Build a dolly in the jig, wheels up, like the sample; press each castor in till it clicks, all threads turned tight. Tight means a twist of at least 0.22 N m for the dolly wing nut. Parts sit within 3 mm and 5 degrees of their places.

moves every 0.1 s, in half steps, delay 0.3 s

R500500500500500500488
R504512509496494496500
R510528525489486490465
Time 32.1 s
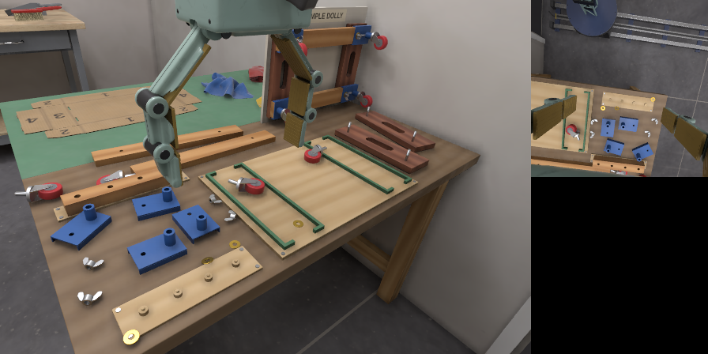C534 R495556339500600500421500439176e575392306

R513548540481478484500
R520562550476470477500
R521568555475468474476
R521568555479468471500
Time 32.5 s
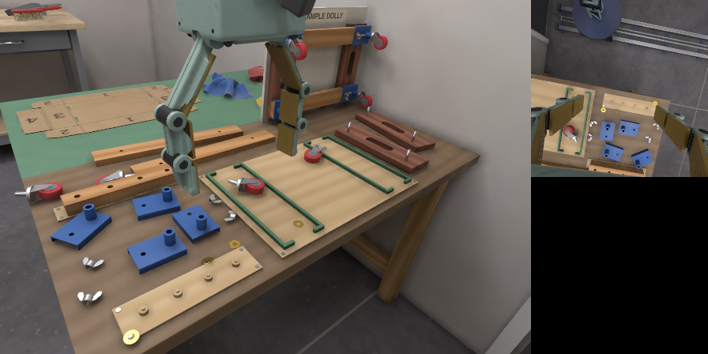C534 R497562343507599493428500431141e570398313

R524564555481468470500
R522566554484468470473
R522566554486468470500
R521566551488468470500
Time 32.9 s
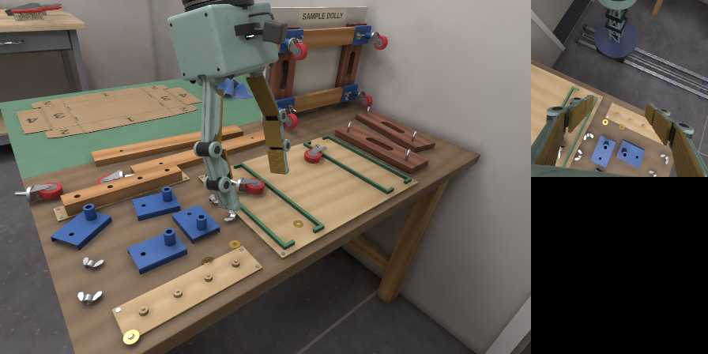C534 R501574354528594481444500417117e558414326

R522566554492468467473
R521566555493466465500
R522566554495466466462
R522566554497466465500
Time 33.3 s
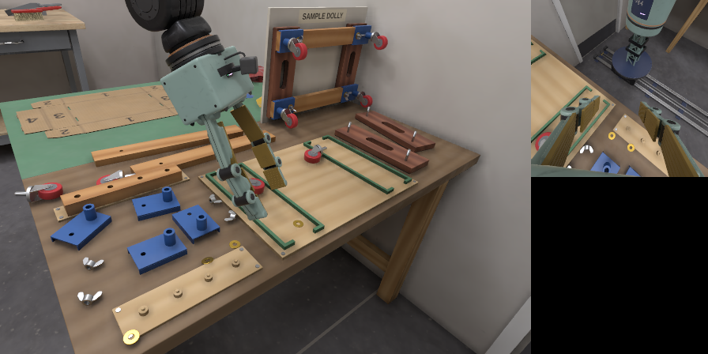C534 R506590367555581480468499405083e539446339

R523568556501464462500
R520564555502464465490
R517552542504470470500
R512534529505478480500
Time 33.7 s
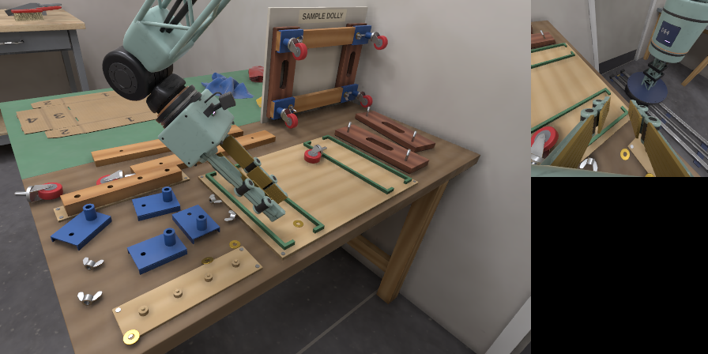C534 R511604380577563492491498400045e526476343

R504516513
R501502503504494497500
hold
hold
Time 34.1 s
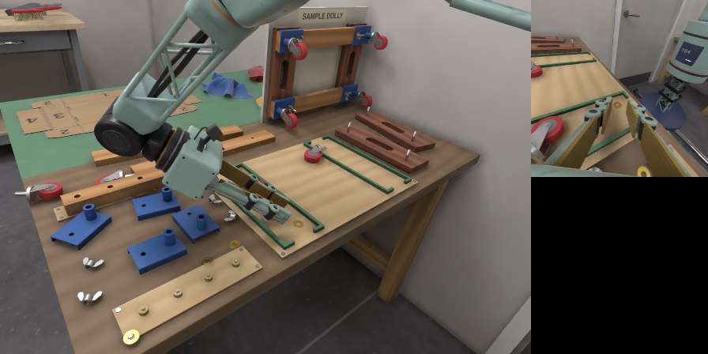C534 R514612386586551504506499400035e521492342

R514508503
R530518504
R538524504
R539522502
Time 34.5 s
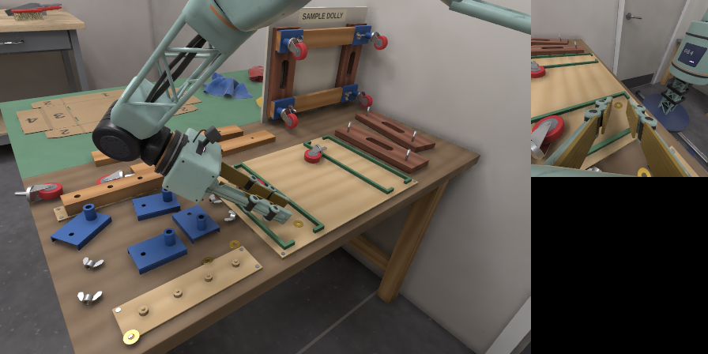C534 R514612386586551506507500400035e521492341

R530518502
R520512501
R508506502
hold
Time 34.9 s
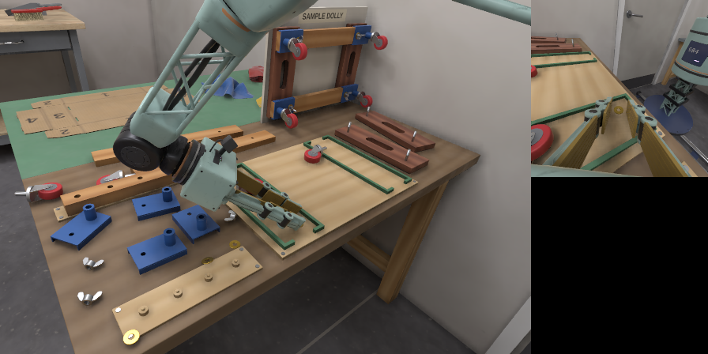C534 R522617387586550506507500400035e522490343

R504504502500500500490
R504504500500500500490
R504504500500500500490
R502504501500500500493
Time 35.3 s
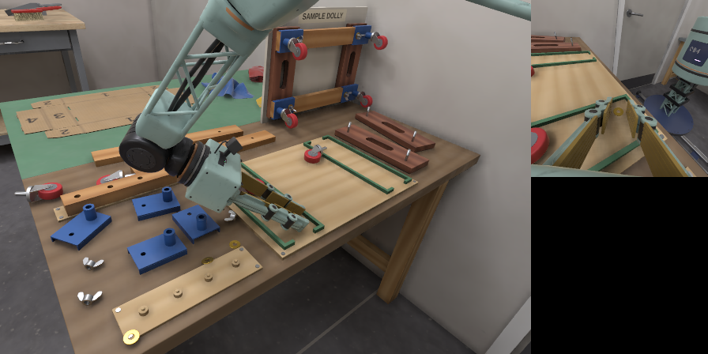C534 R524618387586551506507500400034e523489344

hold
hold
hold
hold
